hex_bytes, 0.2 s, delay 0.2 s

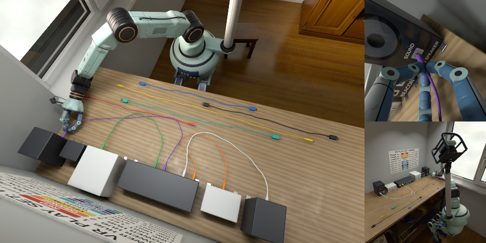R -613 827 353, -28 37 -89, 12 93 35, 5, tips 0 -10 147, 9 5 147, -9 5 147. Base. Camera 1649, -5 91 41, 100 6 0

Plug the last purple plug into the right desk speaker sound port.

800800800800800800FFF8007DA7F67EA7F77FA8197F87FA800800800
